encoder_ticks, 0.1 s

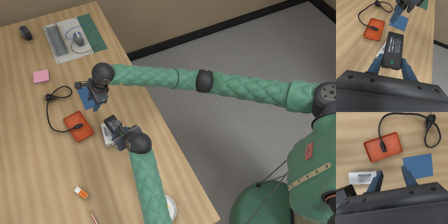R joints 70 19 -41 68 -134 97 -11, 1056 -174 119, 35 9 -93, 61 -78 15, 51. L joints 79 32 -74 100 -116 57 24, 900 -42 132, 53 -52 -67, -70 -71 0, 50. Torso joints 515. Camera 646 519 1205, 6 -54 -84, -99 -15 3
2842,2266,1584,2822,527,3151,1927,51,2952,2411,1205,3181,724,2694,2327,50,515

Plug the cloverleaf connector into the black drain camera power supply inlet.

2889,2198,1574,2661,553,3121,1864,49,2951,2412,1206,3183,722,2693,2328,40,515
